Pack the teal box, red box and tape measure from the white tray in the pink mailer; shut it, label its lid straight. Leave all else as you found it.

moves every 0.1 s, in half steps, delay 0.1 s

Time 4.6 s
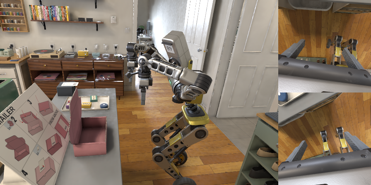C524 R488606546500600500502500600110e520564609 L508608467500600500502500600110e572571439

hold
R500496500 L500496500
R500486500e500488500 L500488500e500488500
R500474500e500472500 L500476500e500474500
R500464500e500462500 L500464500e500462500
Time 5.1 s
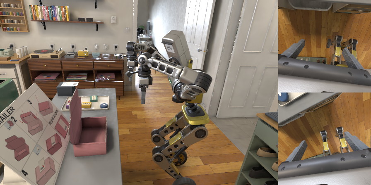C524 R488603546500600500502500600110e520563609 L508606467500600500502500600110e572570439

R500454500e501458499 L500454500e500456503
R500450500e501458499 L500450500e500456503
R500454500e501458499 L500452500e499458501
R500458500e500460500 L500458500e500458500
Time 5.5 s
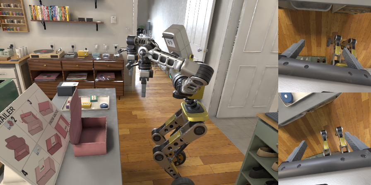C524 R488593546500600500502500600110e520554609 L508595467500600500502500600110e572561440

R500460500e500460500 L500460500e500458500
R500460500e500460500 L500460500e500460500
R500464500e500460500 L500462500e500462500
R501462499e500462500 L500462500e500462500
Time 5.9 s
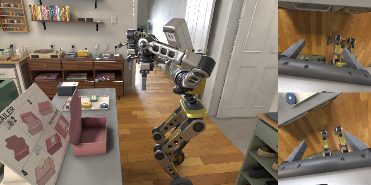C524 R488584546500600500502500600110e520545608 L508586467500600500502500600110e572551440

R500462500e500462500 L500462500e500462500
R500462500e500462500 L500462500e500462500
R500464500e500462500 L500464500e500462500
R500464500e499462501 L500464500e500462500
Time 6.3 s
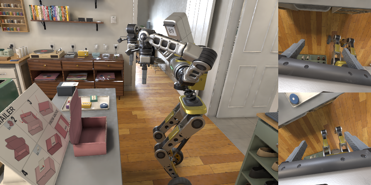C524 R488576546500600500502500600110e520537608 L508578467500600500502500600110e572543440

R500460500e500460500 L500462500e500460500
R500460500e500460500 L500462500e500462500
R500468500e499462501 L500468500e500466497
R500482500e496470504 L500480500e500474494
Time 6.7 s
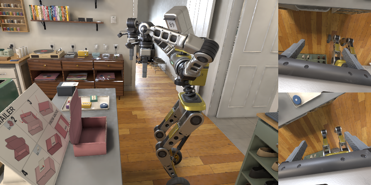C524 R488567546500600500502500600110e520528609 L508569467500600500502500600110e572534440

R500494500 L500492500
hold
hold
hold
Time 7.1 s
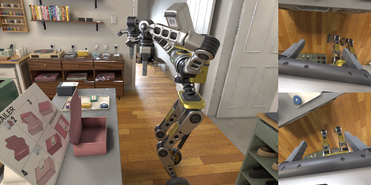C524 R488566546500600500502500600110e520524609 L508568467500600500502500600110e572531439

hold
R524506482480512491500
R551510463458526477500
R582496449439536459500
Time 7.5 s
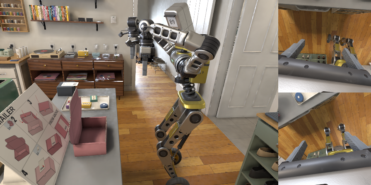C524 R492567543505599490508510599110e519525611 L508568467500600500502500600110e572531439

R605476438429544440500e486538590
R605450444434550428500e491542588 L500500500
R589428456442552419500e494546582
R564414473449552412500e498546575
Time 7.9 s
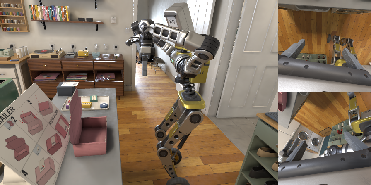C524 R513560531533573440552539576110e516532630 L508568467500600500502500600110e572531439

R540410486458552407500e507542569
R514412497466552404500
R490418507472550404500
R466428517475548404500
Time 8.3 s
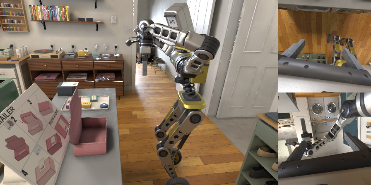C524 R520541529536525410593502538110e518541645 L508568467500600500502500600110e572531439

R449440525476548402500
R435454534478546401500
R422468541478544401500
R412484551478544401500
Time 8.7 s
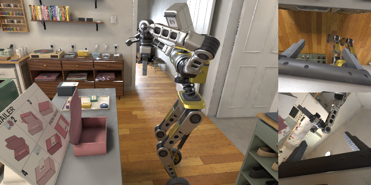C524 R505528536501489401571431508110e524548659 L508568467500600500502500600110e572531439

R408500558476544402500
R411512566472542404500
R415524570468540402500
R422534575464538404500e513546527
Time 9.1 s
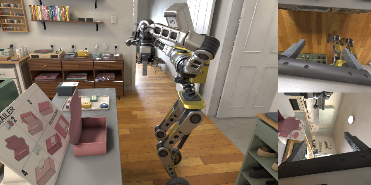C524 R487530548464485408516402510110e529551665 L508568467500600500502500600110e572531439

R430546578459538405500e513546524
R440564582459540405500e518538524
R449578585462542408500e523526523
R462596589465548408500e525514520
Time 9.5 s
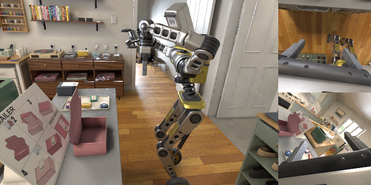C524 R473542565432500427454422543110e532560671 L508568467500600500502500600110e572531439

R474610593468552408500
R493620598473558411500
R514624599478562412500
R538622601481566412500
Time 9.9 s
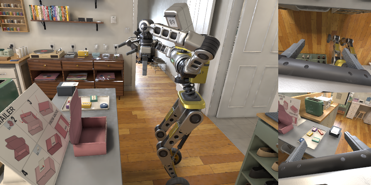C524 R469566586420539455443475578110e538563675 L508568467500600500502500600110e572531439

R559618599486570415500e520492509
R583608598495574418500
R599592594500574424500
R594566578506564435500
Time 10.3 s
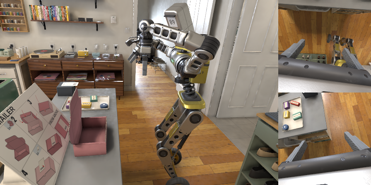C524 R484591608444582488489506599110e543563678 L508568467500600500502500600110e572531439

R576538557509548452500
R544516530509526475500
hold
R500500500501500499500
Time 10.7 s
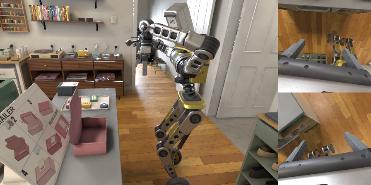C524 R497599619469595506520500598110e545563679 L508568467500600500502500600110e572531439

hold
R499500499
L500500497
L501504493501498501500
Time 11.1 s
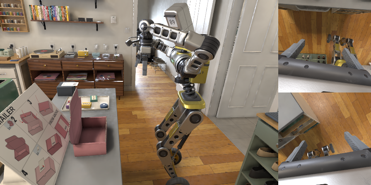C524 R497599619470595506519500598110e544563679 L508568467500600500502500600110e572531439

L501506487503496503500
L503510480501494504500e516512490
L503514475501492504500e521514490
L504518470503492506500e523524486
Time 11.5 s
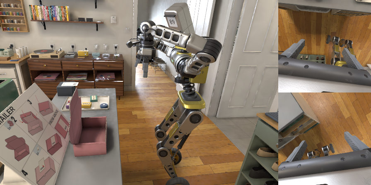C524 R497599619469595506519500598110e544563679 L508569464497600501498499600110e574533438

L503524466504492507500e521534482
L502530467506492509500e521542479
L500536472507492507500e520544480
L497542475507494507500e516548482
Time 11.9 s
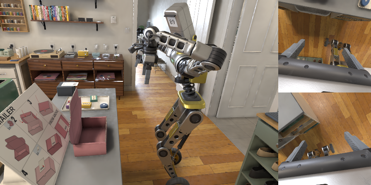C524 R497599619469595506519500598110e544563679 L509575457491599505492494600110e579541434

L492546480507496507500e507552482
L489548489507498507500e501556482
L484548499506502509500e496556484
L477548508504504507500e489556486
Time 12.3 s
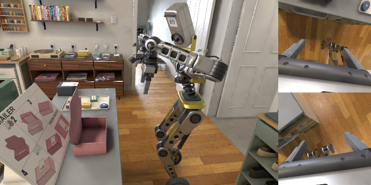C524 R497599619469595506519500598110e544563679 L507586453486598511490488599110e581552430

L473546518504508507500e477554489
L467542527503510508500e473552490
L466538534500512508500e466544494
L465532538499514510500e460536497
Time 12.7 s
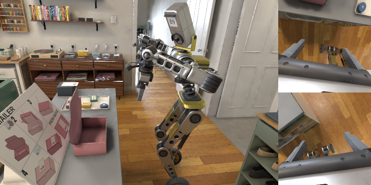C524 R497599619469595506519500598110e544563679 L500595458480597514498485599110e576564427

L463524542497516511500e459528501
L464518547496518510500e458524503
Re501496499 L467514547493518510500e456516504
Re501498499 L470510544493516510500e460508506
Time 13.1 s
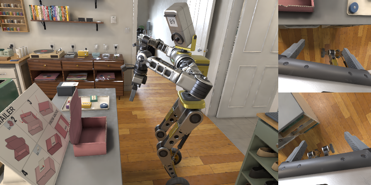C524 R497599619470595506519500598110e544563679 L491601469474596514513489599110e565572427

Re501500499 L473504538493514510500e465502507
L477502534491514508500e466500506
Re501498499 L482500530493512507500e473496507
L486500525494510506500e480494506
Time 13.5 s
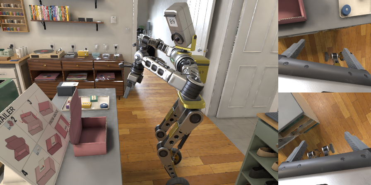C524 R497599619469595506519500598110e544562679 L487602476470595511523496597110e559572428

L489498517494508506500
L493500513496504504500
L496500507
hold
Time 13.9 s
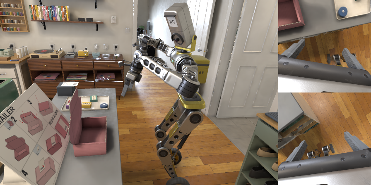C524 R497599619469595506519500598110e544562679 L484602479467594509527500596110e555572429

hold
hold
L500500500500502500500 B500500503
B500500509
B500500517
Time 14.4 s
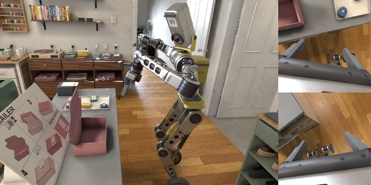C524 R497599618469595506519500598110e544562679 L485601479467594509527500596110e555572429

B500500525
L501500499 B500500533
R499500499 B500500540
L501500499 B500500547
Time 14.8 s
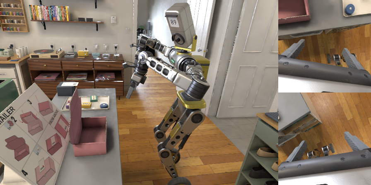C524 R492599610469595504510500599110e535562675 L492601470466594506519500598110e564572427

B500500553
L501500499 B500500559
L501500499500498500500 B500500565
B500500570
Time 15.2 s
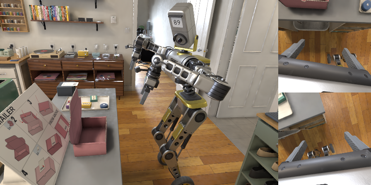C524 R484599593469595498493500600110e517562665 L508601455466594500502500600110e586572425

B500500573
B500500576
B500500579
R501500499 B500500580
